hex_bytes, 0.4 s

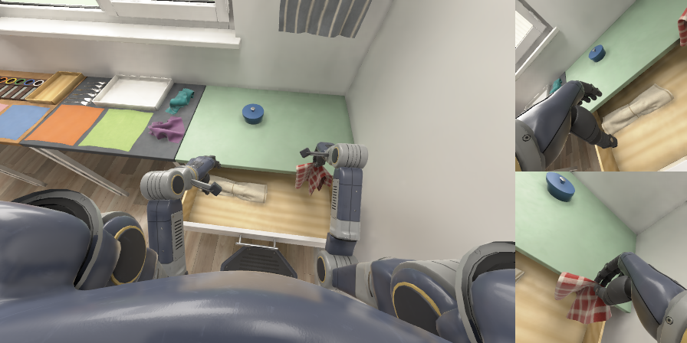R 233 571 365, 0 100 -1, 12 1 99, 0, tips 16 40 123, 21 56 125, 4 55 125, -12 51 122, -28 62 109. L -162 543 283, 2 100 7, -23 7 -97, 89, tips 15 5 124, 21 -99 125, 4 -99 125, -12 -100 121, -27 -97 106. Base. Head 7 60. Camera 1506, 0 87 50, 100 0 0

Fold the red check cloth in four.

8119868758507F97FDFFF8008008008027F47F68008008008007E880080A7F0800800800800800800800123800800800800800800800800800800800800800800800800800800800800
